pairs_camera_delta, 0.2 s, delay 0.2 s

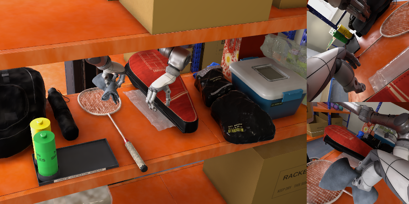R -181 -83 1719, -18 71 68, 87 -21 45, 11, tips 15 26 134, 25 52 135, 7 54 137, -11 53 132. L 25 14 1688, 5 92 39, 88 -23 42, 56, tips 12 -10 134, 25 -83 136, 7 -82 135, -11 -83 131. Base. Camera 1064, 5 -83 -55

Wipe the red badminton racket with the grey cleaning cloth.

R: position x=+32 y=-16 z=+71 rotation rx=+3.6 ry=-14.9 rz=-8.8 grip=-11 thumb thumb_x=+6 thumb_y=+50 thumb_z=-23 index index_x=-7 index_y=-25 index_z=-14 middle middle_x=-2 middle_y=-17 middle_z=-10 ring ring_x=+0 ring_y=-2 ring_z=-1 | L: position x=+0 y=+0 z=+0 grip=-17 thumb thumb_x=+1 thumb_y=-9 thumb_z=+0 index index_x=+0 index_y=+10 index_z=+0 middle middle_x=+0 middle_y=+8 middle_z=+0 ring ring_x=+0 ring_y=+8 ring_z=+0 | base forward=+0 left=+0 turn_left=+0.0
